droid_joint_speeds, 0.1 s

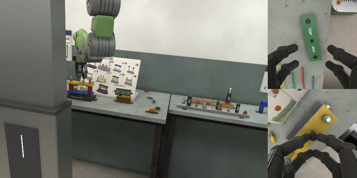R joints -36 5 53 48 129 136 -59, 470 87 153, 0 0 -100, -72 -69 0, 10, tips 19 -11 147, 18 15 146, -18 6 146, -18 -4 146. L joints 29 -14 48 79 119 149 90, 413 384 126, 0 0 -100, -100 1 0, 56, tips 18 36 146, 18 -36 146, -18 -36 146, -18 36 146. Torso joints 788. Base. Camera -742 -507 499, 94 19 -30, 22 -97 7

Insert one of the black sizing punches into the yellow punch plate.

[0.00, 0.01, -0.14, 0.05, 0.10, -0.14, 0.10, 1.00, 0.000, 0.000, 0.000, 0.000, 0.000, 0.000, 0.000, 0.000, 0.000, 0.000, 0.000, 0.000, 0.00, 0.01, 0.00, -0.01, 0.00, 0.00, 0.00, 0.56, 0.000, 0.000, 0.000, 0.000, 0.000, 0.000, 0.000, 0.000, 0.000, 0.000, 0.000, 0.000, -0.001, 0.000, 0.000, 0.00]
